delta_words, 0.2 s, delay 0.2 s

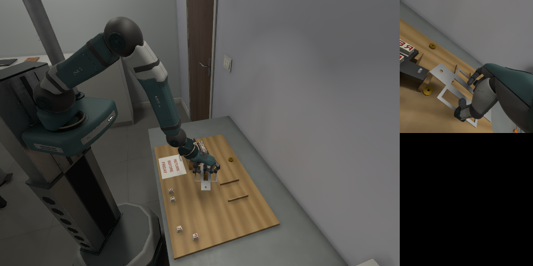R 29 657 563, 0 100 -4, 100 0 -3, 25, tips 16 19 107, 17 75 108, 6 44 63. Base. Camera 773, 0 61 79, 100 -1 0

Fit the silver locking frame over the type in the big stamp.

R left 20 up 11 away 103 tipaway 1 ccw 11 close 15t501514496i502487495m500500500 B500500500
